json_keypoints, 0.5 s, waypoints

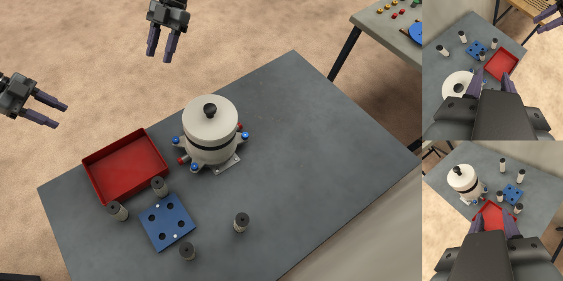R 410 -174 407, 51 52 -68, 72 -70 0, 42. L 430 125 465, 33 -61 -72, -88 -48 0, 42. Base. Camera 962 -64 994, -40 26 -88, 56 83 -1
{"right": {"points": [349.0, -236.9, 489.1, 387.6, -152.3, 407.0, 432.4, -195.8, 407.0]}, "left": {"points": [390.0, 198.7, 551.2, 402.5, 110.6, 465.0, 456.9, 140.3, 464.8]}, "base": [0.0, 0.0, 0.000]}

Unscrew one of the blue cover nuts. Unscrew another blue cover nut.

{"right": {"points": [349.4, -234.2, 487.7, 387.6, -149.4, 405.7, 432.6, -192.8, 405.6]}, "left": {"points": [389.4, 201.0, 551.1, 402.0, 113.0, 464.7, 456.4, 142.7, 464.6]}, "base": [12.8, 110.0, 0.044]}
